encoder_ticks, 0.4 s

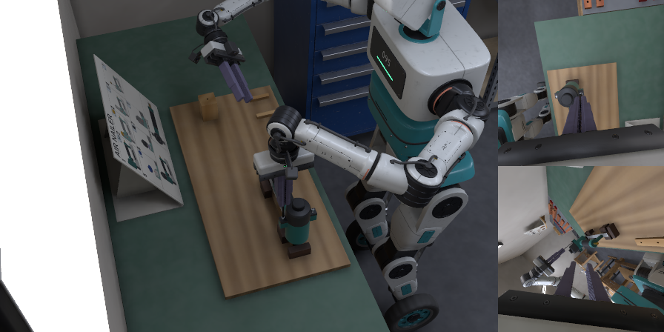R joints 87 48 -89 75 -20 72 52, 510 -99 252, -15 94 -31, -70 -32 -63, 26. L joints 107 43 -89 82 101 -104 -48, 513 265 244, 0 0 -100, 100 3 0, 3. Torso joints 392. Base. Camera 817 1168 1487, -16 -63 -76, -96 27 -3
3033,2596,1038,2902,1816,2871,2640,26,3265,2536,1034,2981,3195,863,1504,3,392,0,0,2048

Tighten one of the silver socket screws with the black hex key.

3033,2595,1038,2901,1816,2871,2640,26,3243,2537,1067,2984,3175,849,960,4,392,0,0,2048
